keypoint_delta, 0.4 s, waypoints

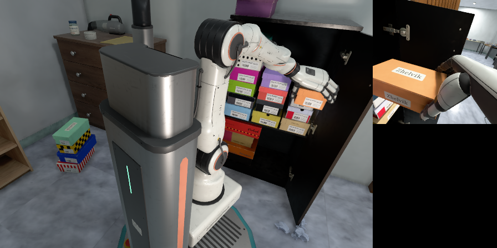R 592 385 871, 42 84 34, 87 -27 -40, 125, tips 20 -6 178, 29 146 178, 5 135 180, -18 138 173, -39 138 150. Base. Camera 1227, 2 55 83, 100 -4 0

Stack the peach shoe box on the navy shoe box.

R526508556515496495489502507t502531504i498474505m502484499r500498500 B500500500
